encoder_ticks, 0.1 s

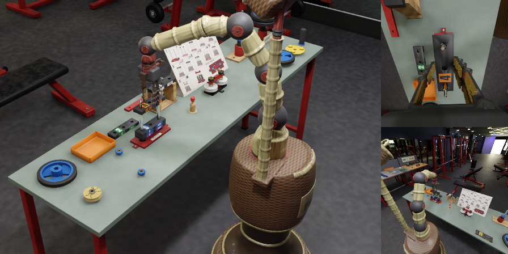R joints -19 10 15 90 0 65 -67, 568 183 197, 0 0 -100, -100 6 0, 49. Torso joints 96. Base. Camera -687 1802 1463, 44 -69 -57, -84 -54 1
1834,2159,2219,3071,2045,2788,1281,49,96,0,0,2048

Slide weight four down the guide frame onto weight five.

1834,2168,2247,3093,2045,2731,1282,39,96,0,0,2048
